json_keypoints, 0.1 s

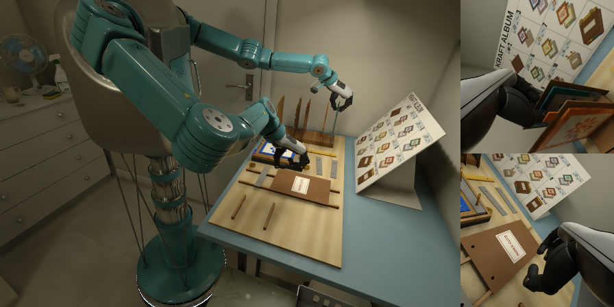R 465 -109 112, 0 0 -100, 100 0 0, 13, tips 17 27 107, 17 67 108, 6 44 74. L 712 283 183, 14 40 -91, -95 31 -2, 7, tips 16 -35 124, 21 -57 126, 4 -57 125. Base. Camera 340 -722 540, -9 85 -52, 99 10 -1
{"right": {"points": [464.5, -108.7, 232.1, 448.2, -108.7, 112.1, 481.2, -108.7, 112.2], "thumb": [17.4, 27.1, 106.6], "index": [17.3, 66.6, 107.5], "middle": [6.3, 43.6, 74.0]}, "left": {"points": [695.1, 236.0, 291.8, 699.5, 287.7, 182.7, 725.4, 279.3, 183.1], "thumb": [15.5, -34.8, 124.2], "index": [21.2, -56.6, 125.8], "middle": [4.1, -57.3, 125.3]}, "base": [0.0, 0.0, 0.000]}

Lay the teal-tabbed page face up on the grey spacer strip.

{"right": {"points": [464.4, -108.5, 232.2, 448.1, -108.6, 112.2, 481.1, -108.5, 112.2], "thumb": [17.3, 27.1, 106.6], "index": [17.0, 66.4, 107.4], "middle": [6.3, 43.7, 74.2]}, "left": {"points": [694.8, 236.0, 291.6, 702.6, 286.5, 182.5, 721.7, 280.3, 182.9], "thumb": [15.5, -38.8, 124.2], "index": [21.2, -50.6, 124.8], "middle": [4.1, -52.3, 125.3]}, "base": [0.0, 0.2, 0.000]}
